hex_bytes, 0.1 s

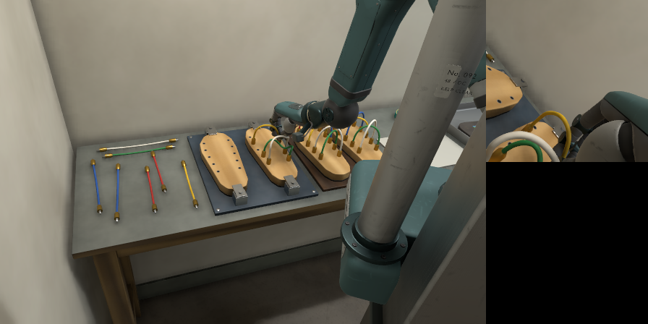R 126 536 821, -16 94 29, -52 -33 79, 0, tips 16 39 124, 21 53 124, 4 50 121. Base. Camera 612, 4 61 79, 100 -6 0

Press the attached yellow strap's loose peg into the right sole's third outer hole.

800800800800800800FFF800800800800800800800800800800800800
